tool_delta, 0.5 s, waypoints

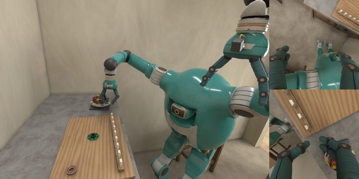R -128 370 766, 0 100 1, -98 0 18, 24, tips 0 -20 145, 12 21 146, -12 21 146. L 279 106 353, 0 100 0, -60 0 80, 126, tips 0 75 145, 12 -74 147, -12 -74 147. Base. Camera 1286, 3 34 94, 100 -8 0

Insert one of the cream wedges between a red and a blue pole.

R529474526501501511498t500500501i500498500m500498500 L500500500 B500500500
